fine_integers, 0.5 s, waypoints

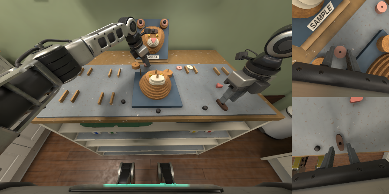R 356 -323 55, 0 0 -100, 18 -98 0, 34. L 632 -2 45, 22 -37 -90, -86 -51 0, 33. Base. Head 0 50. Camera 117 0 351, 64 0 -77, 0 -100 0
35640,-32287,5538,31247,2818,-77,3403,63183,-205,4513,24905,-14210,5584,3281,0,0,0,12,8724

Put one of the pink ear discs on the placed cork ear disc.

35630,-32291,5530,31247,2820,-76,3403,56033,-9428,9008,23061,-16612,5168,0,3,3,4,11,8721
